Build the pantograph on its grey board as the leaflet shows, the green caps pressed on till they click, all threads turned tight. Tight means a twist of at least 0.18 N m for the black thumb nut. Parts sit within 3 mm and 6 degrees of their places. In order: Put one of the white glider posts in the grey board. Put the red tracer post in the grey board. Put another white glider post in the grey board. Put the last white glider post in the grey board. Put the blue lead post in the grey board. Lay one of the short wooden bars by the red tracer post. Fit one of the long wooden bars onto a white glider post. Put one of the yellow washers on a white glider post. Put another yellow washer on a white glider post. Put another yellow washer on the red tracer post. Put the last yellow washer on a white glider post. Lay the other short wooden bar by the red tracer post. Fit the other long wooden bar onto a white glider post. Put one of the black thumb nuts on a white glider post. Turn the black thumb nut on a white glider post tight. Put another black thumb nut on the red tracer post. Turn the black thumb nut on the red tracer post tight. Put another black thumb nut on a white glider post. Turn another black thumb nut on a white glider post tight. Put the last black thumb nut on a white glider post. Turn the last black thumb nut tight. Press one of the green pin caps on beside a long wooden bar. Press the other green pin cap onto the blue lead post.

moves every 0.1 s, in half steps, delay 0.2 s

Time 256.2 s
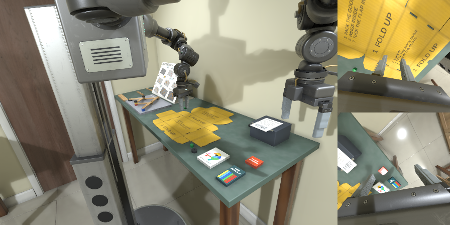C523 R592570368500600500511500401110e567479320 L514597489500600500430500429036e512506546

B504500505
hold
hold
hold
hold
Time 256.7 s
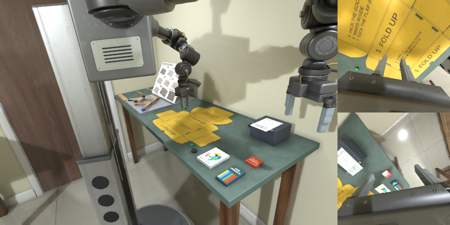C523 R596570371500600500513500401110e570479321 L516597490500600500431500428036e512506547

hold
hold
hold
hold
L509500495500502500504
